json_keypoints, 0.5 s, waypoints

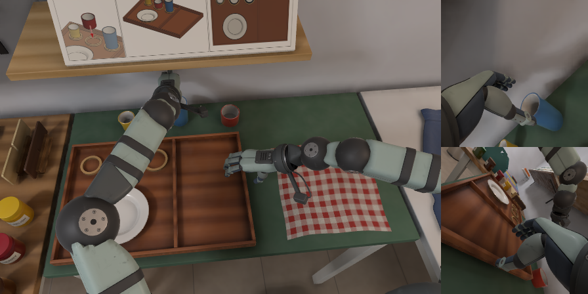R 480 52 74, 11 28 -95, 24 92 30, 64, tips 12 1 104, 18 77 105, 3 77 105, -10 78 102. L 724 206 116, 37 0 -93, -93 0 -37, 78, tips 13 6 104, 18 -85 105, 3 -85 105, -11 -85 102. Base. Camera 140 137 755, 53 -5 -84, -9 -100 0
{"right": {"points": [466.3, 18.3, 187.9, 469.8, 13.9, 60.9, 490.0, 91.0, 86.3], "thumb": [12.1, 1.0, 104.1], "index": [17.9, 77.2, 105.4], "middle": [3.4, 77.3, 105.1], "ring": [-10.2, 77.6, 102.3]}, "left": {"points": [680.5, 206.1, 227.4, 678.7, 205.5, 97.8, 770.2, 205.6, 133.8], "thumb": [12.6, 6.2, 104.2], "index": [17.8, -84.8, 105.5], "middle": [3.4, -84.5, 105.3], "ring": [-10.5, -84.7, 102.2]}, "base": [0.0, 0.0, 0.000]}

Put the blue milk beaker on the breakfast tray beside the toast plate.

{"right": {"points": [502.4, -45.7, 183.3, 502.2, -64.2, 57.5, 517.1, 16.6, 73.5], "thumb": [12.2, 0.7, 104.1], "index": [17.9, 77.4, 105.4], "middle": [3.4, 77.5, 105.1], "ring": [-10.2, 77.8, 102.2]}, "left": {"points": [672.8, 205.1, 188.7, 676.8, 204.5, 61.3, 756.6, 204.6, 92.7], "thumb": [12.7, -1.2, 104.4], "index": [17.7, -79.0, 105.6], "middle": [3.4, -78.1, 105.3], "ring": [-10.5, -78.2, 102.2]}, "base": [0.1, 0.0, 0.000]}
